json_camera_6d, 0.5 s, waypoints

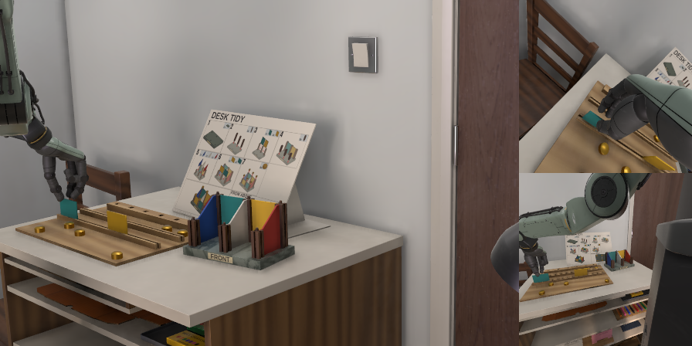R -506 53 2197, 5 97 22, 70 -19 69, 15, tips 19 39 148, 31 73 150, 8 73 150, -13 48 79. Base. Camera 581, -4 -98 -21
{"arm": {"position": [-0.506, 0.053, 2.197], "rotation": [-0.713, -0.118, 0.691, 0.699, -0.191, 0.689], "gripper": 0.015, "thumb": [0.019, 0.039, 0.148], "index": [0.031, 0.073, 0.150], "middle": [0.008, 0.073, 0.150], "ring": [-0.013, 0.048, 0.079]}, "base": [0.000, 0.000, 0.000]}

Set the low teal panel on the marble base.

{"arm": {"position": [-0.504, 0.072, 2.200], "rotation": [-0.714, -0.119, 0.690, 0.699, -0.192, 0.689], "gripper": 0.002, "thumb": [0.019, 0.045, 0.148], "index": [0.031, 0.064, 0.150], "middle": [0.008, 0.065, 0.150], "ring": [-0.013, 0.049, 0.079]}, "base": [0.000, 0.000, 0.000]}
